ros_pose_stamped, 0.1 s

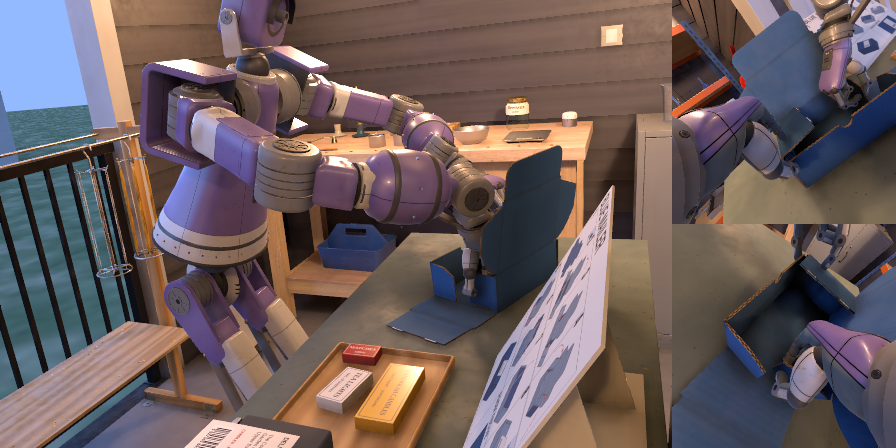R 542 -116 12, -8 -24 -97, 28 93 -25, 0, tips 20 33 107, 20 48 102, 6 45 62, -10 43 56. L 540 84 80, 35 -21 -91, -79 46 -41, 27, tips 15 -16 124, 14 -73 125, 6 -43 72, -10 -41 64. Base. Camera 763 -1093 468, -43 86 -28, 90 41 -11
right_pose: {position: {x: 0.5422, y: -0.1163, z: 0.0117}, orientation: {x: -0.146, y: -0.981, z: 0.124, w: 0.022}}
right_gripper: {position: 0.0000}
right_thumb: {thumb_x: 0.0202, thumb_y: 0.0331, thumb_z: 0.1071}
right_index: {index_x: 0.0205, index_y: 0.0480, index_z: 0.1022}
right_middle: {middle_x: 0.0064, middle_y: 0.0447, middle_z: 0.0624}
right_ring: {ring_x: -0.0099, ring_y: 0.0430, ring_z: 0.0556}
left_pose: {position: {x: 0.5401, y: 0.0842, z: 0.0803}, orientation: {x: -0.485, y: 0.849, z: -0.183, w: 0.102}}
left_gripper: {position: 0.0271}
left_thumb: {thumb_x: 0.0153, thumb_y: -0.0160, thumb_z: 0.1244}
left_index: {index_x: 0.0140, index_y: -0.0732, index_z: 0.1254}
left_middle: {middle_x: 0.0063, middle_y: -0.0430, middle_z: 0.0718}
left_ring: {ring_x: -0.0098, ring_y: -0.0408, ring_z: 0.0640}
base: {forward: 0.0000, left: 0.0000, turn_left: 0.000}

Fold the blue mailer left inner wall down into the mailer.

right_pose: {position: {x: 0.5389, y: -0.1157, z: -0.0002}, orientation: {x: -0.141, y: -0.982, z: 0.126, w: 0.026}}
right_thumb: {thumb_x: 0.0197, thumb_y: 0.0524, thumb_z: 0.0964}
right_index: {index_x: 0.0226, index_y: 0.0359, index_z: 0.0972}
right_middle: {middle_x: 0.0064, middle_y: 0.0447, middle_z: 0.0623}
left_pose: {position: {x: 0.5412, y: 0.0799, z: 0.0700}, orientation: {x: -0.463, y: 0.877, z: -0.114, w: 0.053}}
left_gripper: {position: 0.0241}
left_thumb: {thumb_x: 0.0154, thumb_y: -0.0184, thumb_z: 0.1242}
left_index: {index_x: 0.0152, index_y: -0.0711, index_z: 0.1255}
left_middle: {middle_x: 0.0062, middle_y: -0.0435, middle_z: 0.0718}
left_ring: {ring_x: -0.0098, ring_y: -0.0408, ring_z: 0.0645}
base: {forward: 0.0000, left: 0.0001, turn_left: 0.000}
